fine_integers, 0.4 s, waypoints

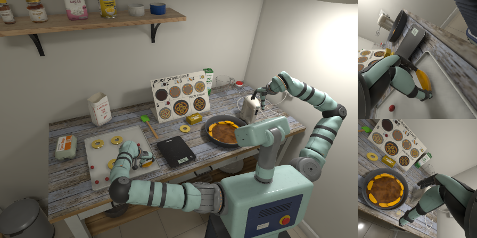R 470 -198 342, 0 0 -100, 100 0 0, 81, tips 13 -10 103, 18 89 104, 3 90 105. L 474 402 22, 15 4 -99, -29 96 0, 39, tips 13 -3 105, 12 -73 105, 6 -37 58. Base. Camera -312 472 964, 75 -23 -62, -27 -96 4
47010,-19763,34228,-22201,-22199,66,8060,1263,-1036,10330,1783,8899,10428,340,8963,10528,47426,40237,2183,-4320,29537,321,3943,1283,-320,10454,1246,-7335,10536,564,-3711,5801,0,0,0

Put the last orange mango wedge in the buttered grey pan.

47005,-19752,34234,-22209,-22207,74,8060,1258,-1031,10331,1785,8896,10429,337,8961,10529,47374,40224,5321,-4328,29537,315,2460,1309,-1173,10446,1287,-6509,10517,564,-3711,5483,-3,20,5
